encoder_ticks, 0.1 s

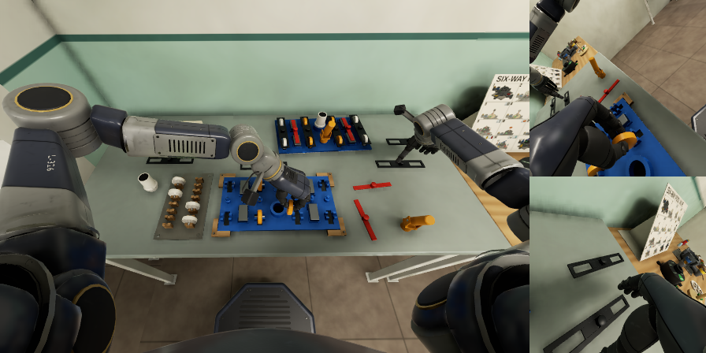R joints 58 77 -93 60 45 -66 73, 587 -528 902, 0 0 -100, 51 -86 0, 96, tips 15 -12 123, 22 105 124, 4 107 125, -12 107 121, -28 104 102. L joints 20 93 -106 100 110 -39 -30, 356 -74 950, -1 -2 -100, 16 99 -2, 9, tips 15 -35 124, 20 -58 126, 4 -59 125, -13 -52 121, -28 -53 109. Torso joints 597. Base. Head 0 55. Camera 106 -1 1447, 57 0 -82, 0 -100 0
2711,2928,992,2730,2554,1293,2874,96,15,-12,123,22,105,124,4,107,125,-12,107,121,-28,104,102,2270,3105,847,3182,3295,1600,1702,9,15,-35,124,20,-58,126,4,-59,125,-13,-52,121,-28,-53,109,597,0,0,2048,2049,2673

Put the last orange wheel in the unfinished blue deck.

2712,2933,994,2734,2557,1288,2873,96,15,-12,123,22,105,124,4,107,125,-12,107,121,-28,104,102,2198,3125,776,3170,3208,1714,1870,0,18,-54,117,20,-44,121,4,-53,122,-13,-52,121,-27,-54,109,593,0,0,2048,2048,2673
